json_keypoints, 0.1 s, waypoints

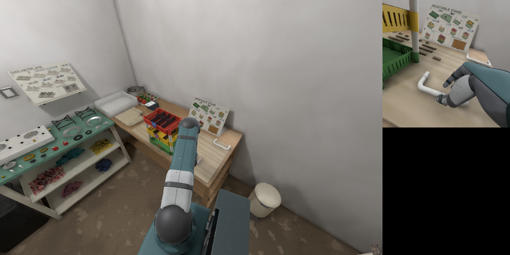R 216 -525 44, 44 -16 -89, -31 -95 2, 13, tips 15 27 125, 15 66 126, 6 44 74. Base. Head -69 41. Camera -30 93 957, 27 -71 -66, -94 -35 0
{"arm": {"points": [163.4, -505.5, 149.9, 220.7, -508.9, 43.3, 210.5, -540.2, 43.9], "thumb": [14.7, 27.2, 124.6], "index": [15.0, 66.4, 125.6], "middle": [6.4, 43.7, 74.4]}, "base": [0.0, 0.0, 0.000], "head": [-1.210, 0.715]}

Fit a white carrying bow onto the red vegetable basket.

{"arm": {"points": [161.8, -506.6, 132.7, 218.7, -509.3, 25.9, 208.9, -540.2, 26.4], "thumb": [14.6, 27.2, 124.7], "index": [14.8, 66.5, 125.6], "middle": [6.6, 43.2, 74.3]}, "base": [-0.1, 0.0, 0.000], "head": [-1.198, 0.718]}
